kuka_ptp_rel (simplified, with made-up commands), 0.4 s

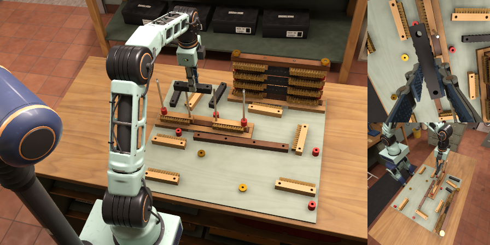R joints -5 33 -10 80 6 67 -97, 588 -17 1104, 0 0 -100, 100 3 0, 23. Torso joints 429. Base. Camera -403 -382 2131, 60 26 -76, 27 -96 -11

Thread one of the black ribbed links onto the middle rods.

PTP_REL {A1 1.03, A2 2.52, A3 0.04, A4 -4.09, A5 0.41, A6 1.85, A7 0.02}
GRIP(0.0)
